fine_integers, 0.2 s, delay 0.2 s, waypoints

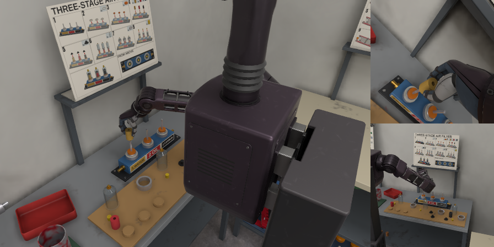R 553 -239 176, 0 0 -100, 100 2 0, 21, tips 13 21 104, 20 54 105, 5 54 105, -9 36 47, -18 35 43. Base. Camera -91 410 852, 42 -70 -58, -85 -53 2
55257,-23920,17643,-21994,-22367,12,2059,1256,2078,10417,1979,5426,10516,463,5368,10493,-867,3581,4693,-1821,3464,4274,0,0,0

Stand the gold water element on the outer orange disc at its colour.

55125,-23898,17146,-21993,-22365,14,678,1340,3375,10040,1867,4769,10328,525,4734,10237,-803,3433,4809,-1760,3371,4373,90,56,-3
